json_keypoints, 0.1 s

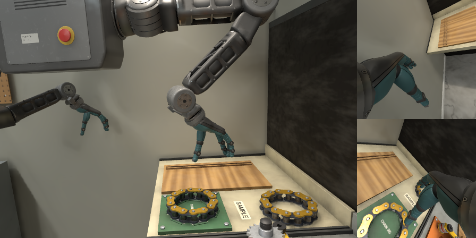R 53 -428 189, 0 0 -100, 52 -85 0, 96, tips 15 -12 123, 21 106 124, 4 106 126, -13 107 122. L 352 121 209, -1 -1 -100, -71 71 0, 96, tips 15 12 123, 21 -106 124, 4 -106 125, -13 -107 122. Base. Camera -713 -439 456, 97 14 -18, 14 -99 -5
{"right": {"points": [52.9, -428.0, 309.1, 22.8, -378.7, 189.0, 83.0, -477.8, 189.2], "thumb": [15.2, -12.1, 122.6], "index": [21.0, 105.8, 124.1], "middle": [3.6, 106.0, 125.7], "ring": [-12.9, 106.8, 122.0]}, "left": {"points": [352.9, 122.0, 328.9, 311.1, 161.8, 208.8, 393.3, 80.0, 209.0], "thumb": [15.1, 12.0, 123.1], "index": [21.1, -105.7, 124.2], "middle": [4.0, -106.2, 125.3], "ring": [-12.5, -106.9, 121.5]}, "base": [0.0, 0.0, 0.000]}

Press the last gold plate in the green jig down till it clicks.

{"done": true}
